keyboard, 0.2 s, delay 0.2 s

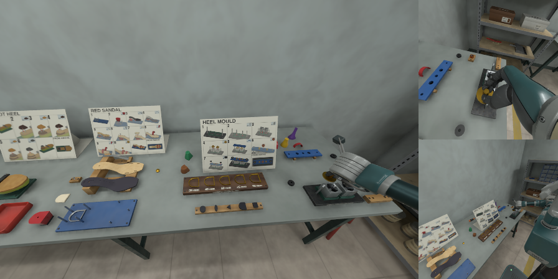R 522 503 349, 3 89 45, 100 1 -7, 8, tips 14 33 124, 24 55 126, 6 57 125, -10 43 56, -22 42 51. Base. Camera 666, 0 66 75, 100 0 0

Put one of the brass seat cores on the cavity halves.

> d8 f22 s1 e2 x8
